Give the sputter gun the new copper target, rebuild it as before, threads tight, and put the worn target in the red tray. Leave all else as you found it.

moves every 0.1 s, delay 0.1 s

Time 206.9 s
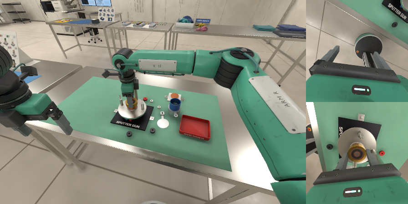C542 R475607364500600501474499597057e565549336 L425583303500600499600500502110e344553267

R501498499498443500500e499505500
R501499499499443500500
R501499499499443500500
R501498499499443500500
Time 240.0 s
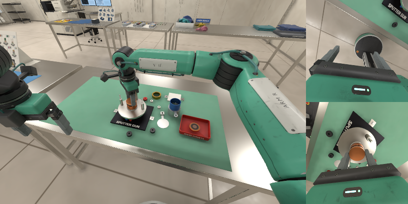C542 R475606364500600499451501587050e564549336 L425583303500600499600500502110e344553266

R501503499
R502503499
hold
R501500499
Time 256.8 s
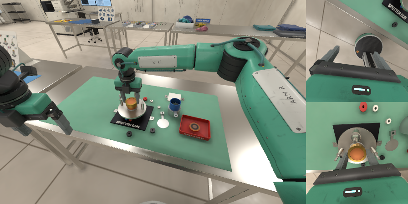C542 R475606364500600501594500466058e563539334 L425583303500600499600500502110e344553266

R501499498499557499500
R501499498500555499500
R501499498500542499500
R501499499499527499510
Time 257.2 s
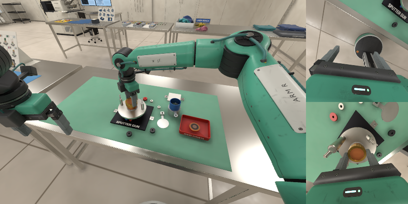C542 R475607364500600501548501412058e562536333 L425583303500600499600500502110e344553266

R501499499499514500508
hold
hold
hold
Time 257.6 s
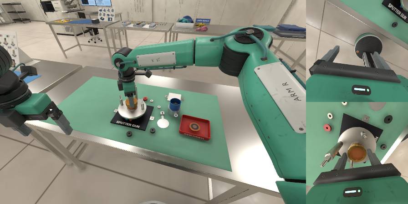C542 R475606364500600500524500403066e562535333 L425583303500600499600500502110e344553267

hold
R501499499500477500500
R501499499500454500500
R501499499500444501500
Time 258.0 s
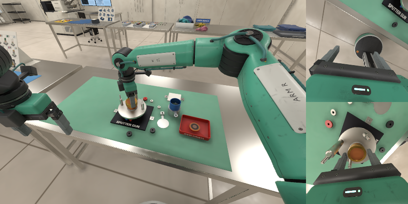C542 R475606364501600500554500416066e562537334 L425583303500600499600500502110e344553267

R501499499500444501500
R501500498501444501500
R500499499501444501500e500507502
R501499499500444500500
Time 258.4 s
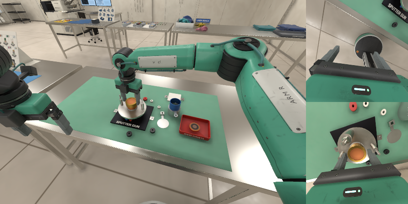C542 R475607364500600500596500472066e563540334 L425583303500600499600500502110e344553266

R501499499500444500500
R501500499500443501500
R501499499500443501500
R501499499500444500500
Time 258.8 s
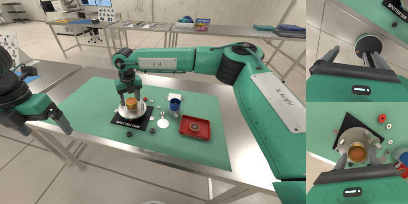C542 R475607364500600500585500552066e564544335 L425583303500600499600500502110e344553266

R501498499500444500500
R501499499500444501500
R501499499500444501500
R501499499500444501500
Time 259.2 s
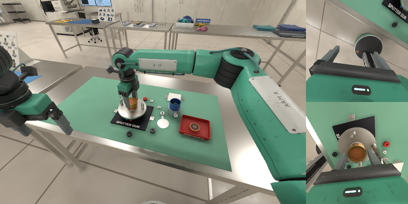C542 R475607364500600500520500598066e564548336 L425583303500600499600500502110e344553266

R501499499500444501500e497504501
R501500499500444500500
R501499499500443500500
R501499499500443501500
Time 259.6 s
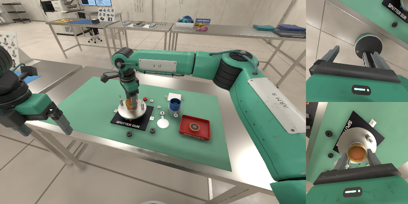C542 R475607364500600499442501581066e564549336 L425583303500600499600500502110e344553266

R501499499500444501500
R501499499500444501500
R501499499500448500500
R501499499500467500500
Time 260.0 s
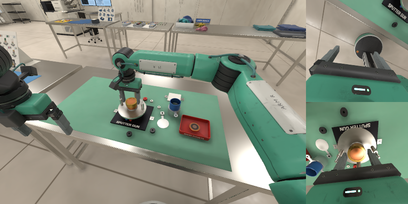C542 R475607364500600499401500513066e564552337 L425583303500600499600500502110e344553266

R501499499500487500500
R501499499
R501499499500500500460
R501499499500500500460
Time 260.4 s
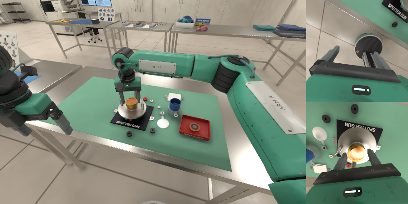C542 R475607364500600499400500492065e564553337 L425583303500600499600500502110e344553266

R501499499500500501460
R501499499500501501490
R501499499500504500490
R501499499501523500490
R500499499501544500500
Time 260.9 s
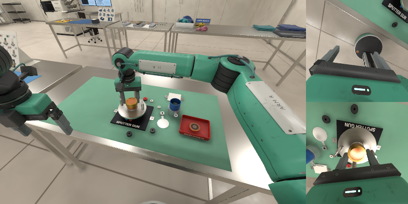C542 R475607364501600499400501498058e564553337 L425583303500600499600500502110e344553266

R500499499500555500500
R500499499500557500500e499493499
R501499499500557500500
R501499499500557499500
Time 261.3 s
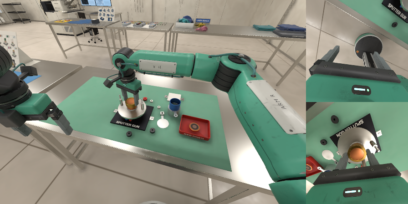C542 R475607364500600499429500570058e564550336 L425583303500600499600500502110e344553266

R501499499500557499500
R500499499500557499500
R500499499500557500500
R500499499500557500500
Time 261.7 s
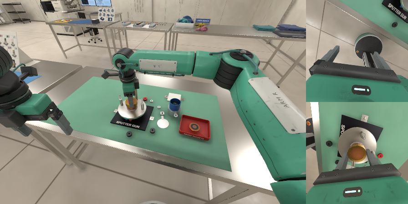C542 R475607364500600500493500600058e564549336 L425583303500600499600500502110e344553266

R500499499500557500500
R500499499500557500500
R500499499500557500500e497491498
R500499499500557500500
